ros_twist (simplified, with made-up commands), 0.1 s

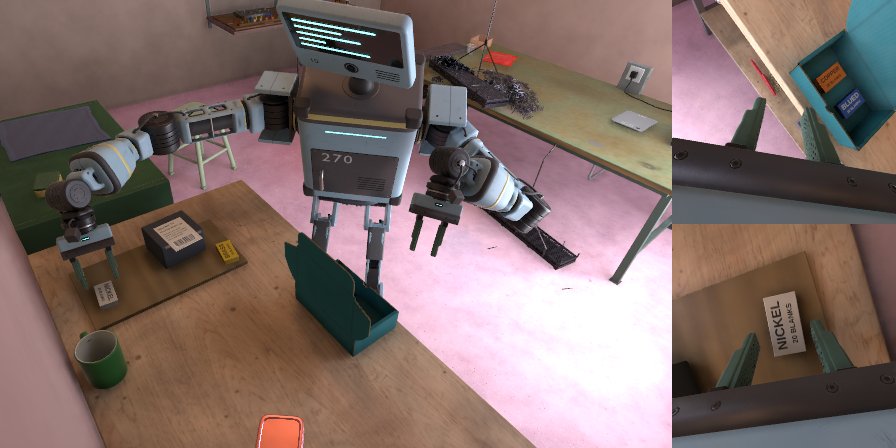R 612 -555 960, 35 29 -89, 64 -77 0, 57. L 493 195 1067, 56 -16 -82, -6 -99 15, 40. Base. Camera 1307 43 1772, -77 -5 -63, -11 99 5

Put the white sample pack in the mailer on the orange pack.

right_twist: {linear: {x: 0.024, y: 0.022, z: -0.069}, angular: {x: 0.00, y: 0.00, z: 0.00}}
right_gripper: {position: 0.057}
left_twist: {linear: {x: 0.000, y: 0.000, z: 0.000}, angular: {x: 0.00, y: 0.00, z: 0.00}}
left_gripper: {position: 0.040}
cmd_vel: {linear: {x: 0.000, y: 0.000}, angular: {z: 0.00}}
